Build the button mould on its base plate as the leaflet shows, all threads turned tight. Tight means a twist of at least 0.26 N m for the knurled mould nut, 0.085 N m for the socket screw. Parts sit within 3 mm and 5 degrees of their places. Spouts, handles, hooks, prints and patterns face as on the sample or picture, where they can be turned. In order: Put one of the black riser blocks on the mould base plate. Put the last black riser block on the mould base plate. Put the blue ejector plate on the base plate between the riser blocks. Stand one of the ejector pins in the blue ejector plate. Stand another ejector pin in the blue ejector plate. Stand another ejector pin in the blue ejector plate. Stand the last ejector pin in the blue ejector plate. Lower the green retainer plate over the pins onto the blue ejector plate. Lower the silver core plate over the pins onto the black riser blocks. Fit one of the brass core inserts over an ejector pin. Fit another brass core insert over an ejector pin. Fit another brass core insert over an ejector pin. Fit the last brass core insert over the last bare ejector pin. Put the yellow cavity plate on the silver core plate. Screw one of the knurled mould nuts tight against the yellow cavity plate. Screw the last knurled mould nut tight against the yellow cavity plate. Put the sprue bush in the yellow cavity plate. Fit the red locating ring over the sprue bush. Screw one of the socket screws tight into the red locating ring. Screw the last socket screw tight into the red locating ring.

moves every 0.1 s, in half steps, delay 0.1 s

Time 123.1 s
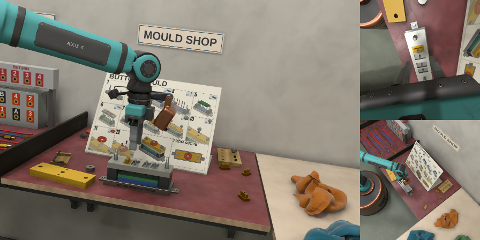C514 R485579476500600500510500600047

R640508490500474500500
R642522491500474500500
R642530490500474498500
R642532491500474498500
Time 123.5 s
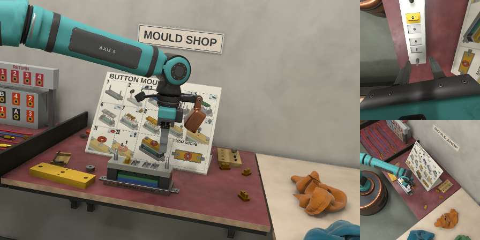C514 R504581475499600500498500600047

R640532492500474498500
R641530491500474498500
R642530489500474500500
R641530490500474500500
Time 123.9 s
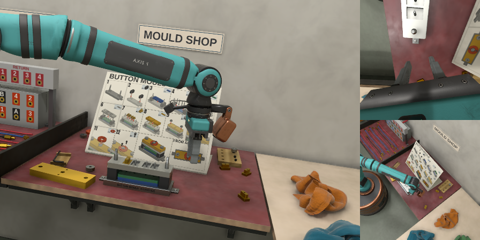C514 R526586474500600500484500599047

R640532489500474500500
R639534491500474498500
R634534491500476498500
R621534492501478498500
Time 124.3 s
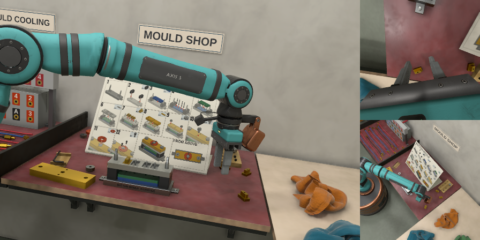C514 R548591472499600500470500595047

R601536493499482497500
R570532494499488497500
R542528497499492497500
R520518499
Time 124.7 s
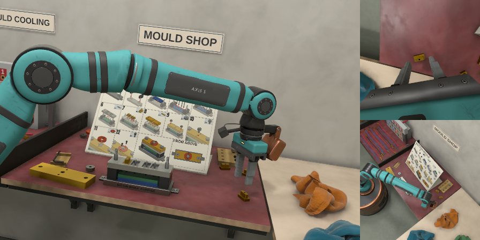C514 R564597471500600500462500592047

hold
hold
hold
hold
